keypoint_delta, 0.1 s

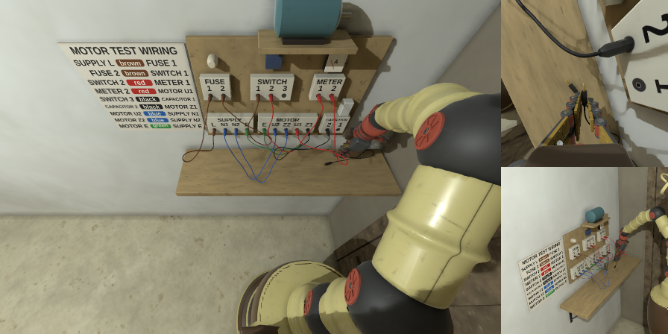R 389 655 554, -5 95 30, 29 -27 92, 11. Base. Camera 743, 0 81 59, 100 0 0

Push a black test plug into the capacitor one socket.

R499479491502496512502503488 B500500500
